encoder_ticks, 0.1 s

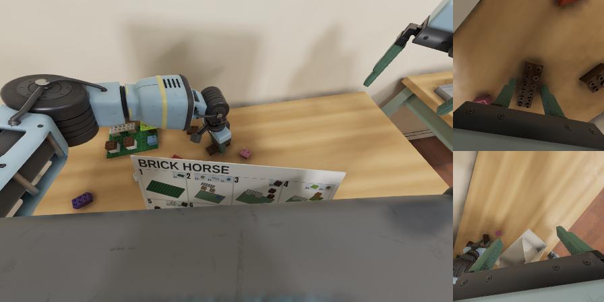R joints 134 68 -79 117 -71 110 -87, 400 -340 352, 0 0 -100, -65 -76 0, 110. L joints 110 9 -108 79 -94 69 13, 513 13 22, 0 -1 -100, 86 52 0, 51. Torso joints 401. Base. Head -3 60. Camera 182 -3 548, 50 -3 -87, -5 -100 0
3577,2826,1149,3384,1239,3304,1062,110,3296,2152,814,2945,982,2834,2191,51,401,0,0,2048,2014,2734

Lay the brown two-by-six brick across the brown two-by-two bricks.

3577,2826,1149,3384,1239,3304,1062,110,3297,2152,814,2946,982,2833,2191,11,401,0,0,2048,2014,2734
